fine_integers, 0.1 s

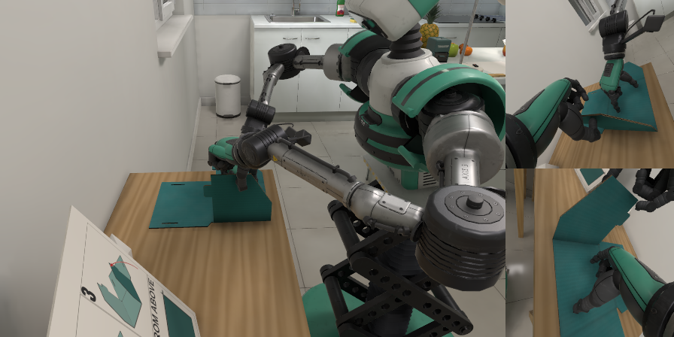R 423 -27 15, 1 0 -100, 59 81 1, 67, tips 15 -12 123, 15 96 126, 6 44 74, -10 40 66, -22 39 60. L 451 76 133, 15 -31 -94, -40 85 -35, 26, tips 16 -17 107, 17 -72 108, 6 -44 74, -10 -40 66, -21 -39 60. Base. Camera 453 824 555, -6 -88 -48, -100 6 1
42322,-2724,1544,9763,29729,130,6703,1510,-1186,12277,1537,9646,12597,591,4389,7441,-1017,3969,6602,-2172,3870,5981,45082,7567,13308,-6616,29384,-5275,2598,1598,-1681,10660,1702,-7170,10767,634,-4388,7416,-985,-4001,6607,-2129,-3874,5966,0,0,0

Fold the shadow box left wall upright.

42312,-2847,991,9809,29807,-215,6688,1507,-1177,12279,1651,9636,12614,583,4321,7511,-1025,3977,6599,-2111,3870,6023,44924,7102,13025,-5488,30023,-3840,2367,1632,-1691,10654,1702,-6670,10767,634,-4394,7402,-988,-4003,6594,-2086,-3877,5977,0,1,0
